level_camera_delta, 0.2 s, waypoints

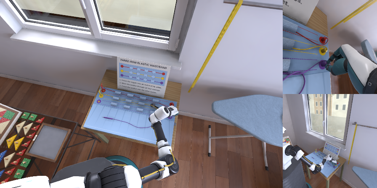R 220 1083 408, 17 97 -15, 68 -1 73, 0, tips 15 38 124, 16 54 125, 6 43 73, -10 40 66, -21 39 59. Base. Camera 1118, -1 88 48, 100 1 0

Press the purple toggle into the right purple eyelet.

R499509497500500500501t500506498i501494498m500500497r500500497l500500498 B500500500
